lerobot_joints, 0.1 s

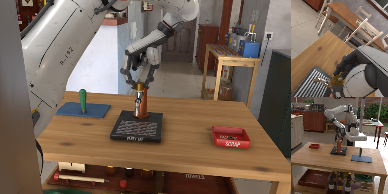R joints 48 40 61 -7 119 -157, 537 -364 191, 0 0 -100, 37 93 0, 24, tips 22 44 176, 34 90 177, 9 90 177, -15 61 79, -31 59 72. Torso joints 454. Camera -264 -118 443, 89 -30 -34, -31 -95 3
{"j1.pos": 47.9, "j2.pos": 39.8, "j3.pos": 61.0, "j4.pos": -7.3, "j5.pos": 118.8, "j6.pos": -157.5, "grip.pos": 18, "thumb_x.pos": 21.8, "thumb_y.pos": 44.5, "thumb_z.pos": 175.9, "index_x.pos": 34.1, "index_y.pos": 90.0, "index_z.pos": 177.2, "middle_x.pos": 8.7, "middle_y.pos": 90.4, "middle_z.pos": 177.4, "ring_x.pos": -14.7, "ring_y.pos": 60.6, "ring_z.pos": 79.4, "little_x.pos": -31.2, "little_y.pos": 59.3, "little_z.pos": 72.4, "t1.pos": 453.6}

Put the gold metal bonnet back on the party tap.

{"j1.pos": 47.9, "j2.pos": 39.5, "j3.pos": 61.3, "j4.pos": -7.2, "j5.pos": 118.7, "j6.pos": -157.4, "grip.pos": 7, "thumb_x.pos": 23.0, "thumb_y.pos": 68.4, "thumb_z.pos": 168.0, "index_x.pos": 32.0, "index_y.pos": 78.4, "index_z.pos": 173.6, "middle_x.pos": 8.3, "middle_y.pos": 77.7, "middle_z.pos": 172.5, "ring_x.pos": -14.2, "ring_y.pos": 60.4, "ring_z.pos": 79.3, "little_x.pos": -30.3, "little_y.pos": 58.9, "little_z.pos": 72.4, "t1.pos": 453.7}
